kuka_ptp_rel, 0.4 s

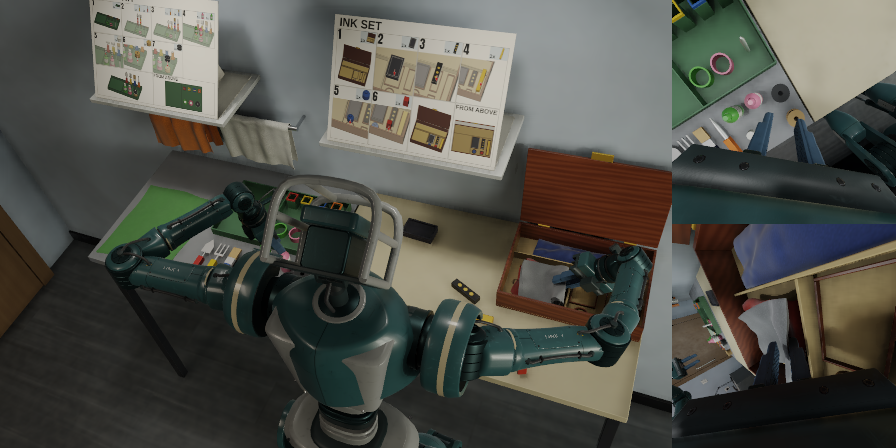R joints 56 54 -68 53 126 -81 -14, 503 -354 50, 0 73 -68, 0 -68 -73, 15. L joints 90 98 -90 132 96 -76 -12, 316 347 181, 14 -21 -97, -70 -71 5, 31. Torso joints 429. Base. Camera -568 -419 1512, 56 36 -75, 39 -91 -15

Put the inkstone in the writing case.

R: PTP_REL {A1 2.13, A2 2.02, A3 -0.17, A4 1.38, A5 -2.39, A6 -1.18, A7 1.60}
